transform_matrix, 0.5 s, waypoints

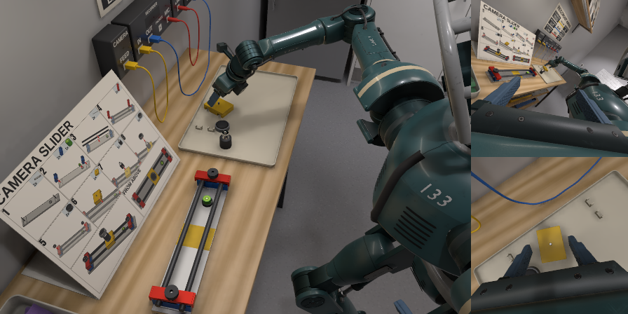R 380 -582 59, 34 -37 -87, -72 -69 1, 72. L 308 243 307, 19 -97 -13, -88 -22 42, 110. Base. Camera 482 395 792, -11 -69 -71, -99 15 0
right matrix: 0.598 -0.725 0.342 0.380 -0.625 -0.689 -0.367 -0.582 0.502 0.006 -0.865 0.059; gripper: 0.072
left matrix: 0.438 -0.880 0.186 0.308 -0.033 -0.222 -0.974 0.243 0.899 0.420 -0.126 0.307; gripper: 0.110
base: 0.000 0.000 0.000

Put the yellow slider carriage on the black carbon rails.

right matrix: 0.598 -0.725 0.342 0.383 -0.625 -0.689 -0.367 -0.585 0.501 0.006 -0.865 0.024
